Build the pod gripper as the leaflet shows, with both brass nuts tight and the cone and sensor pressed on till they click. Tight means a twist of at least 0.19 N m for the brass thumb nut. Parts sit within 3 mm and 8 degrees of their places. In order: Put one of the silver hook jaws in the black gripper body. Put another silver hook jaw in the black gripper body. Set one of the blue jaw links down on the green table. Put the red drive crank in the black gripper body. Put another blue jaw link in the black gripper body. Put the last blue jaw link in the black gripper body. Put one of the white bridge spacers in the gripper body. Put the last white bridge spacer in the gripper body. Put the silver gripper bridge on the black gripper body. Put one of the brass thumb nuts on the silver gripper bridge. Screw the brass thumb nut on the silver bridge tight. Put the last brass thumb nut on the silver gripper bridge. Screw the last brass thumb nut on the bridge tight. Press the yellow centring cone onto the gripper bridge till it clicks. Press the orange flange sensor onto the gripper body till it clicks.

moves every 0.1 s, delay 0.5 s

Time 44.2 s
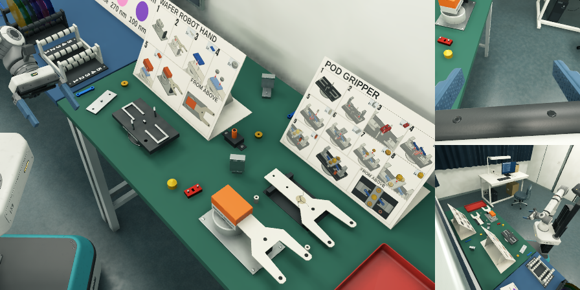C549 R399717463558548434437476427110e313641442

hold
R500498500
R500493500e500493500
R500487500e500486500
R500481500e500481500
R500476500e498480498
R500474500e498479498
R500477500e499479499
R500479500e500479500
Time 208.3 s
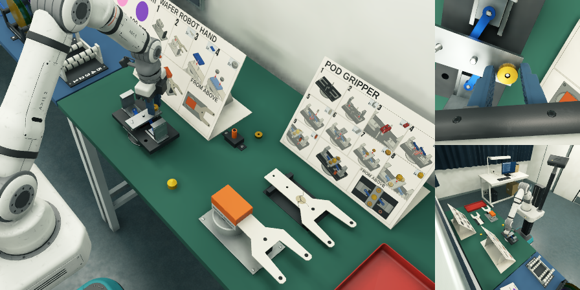C549 R453763516501600500521500598031e422635462

R500500500500445500500
R500500500500446501500
R500500500500446501500
R500500499500445501500
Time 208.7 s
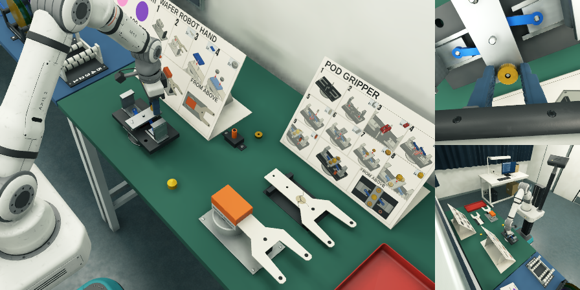C549 R453763516501600500444500583031e423636462

R499499499500445501500
R500499500500446500500
R500500500500446500500
R500500500500445501500
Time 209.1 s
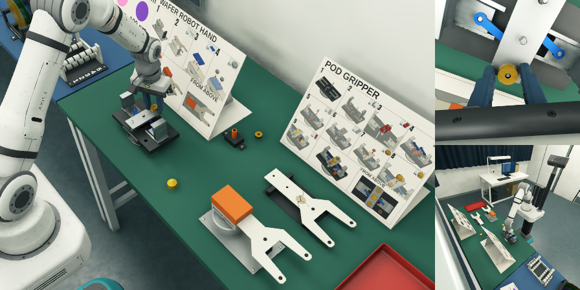C549 R453763516501600500401501517031e423636462

R500500500500445501500
R500500500500447501500
R499500500500452501500
R500499500501458500469
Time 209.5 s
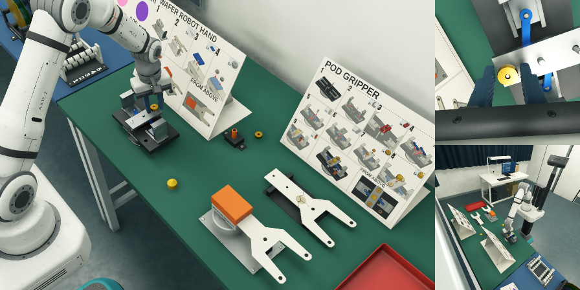C549 R453763516501600500420501440031e422635462

R500499500501469500500
R500500499500480500500
R500500500500490500500
R500500500
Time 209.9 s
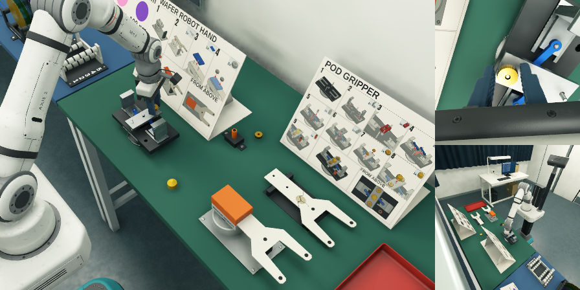C549 R453763516501600500486500401031e423636462

hold
hold
hold
hold
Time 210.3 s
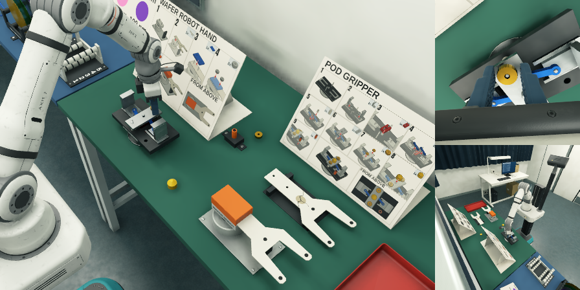C549 R453763516501600501527500404030e422635462

R500500499500522500500
R500500499500545500500
R500500500500554500500
R500500500500554500500
R500500500500554500500
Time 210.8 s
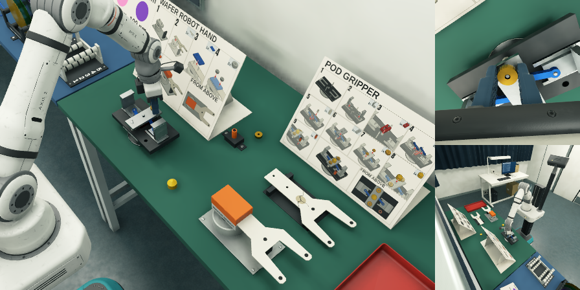C549 R453763516501600501528500404024e422635462

R500500500500555499500
R500500500500555499500
R500500500500554500500
R500500500500554500500
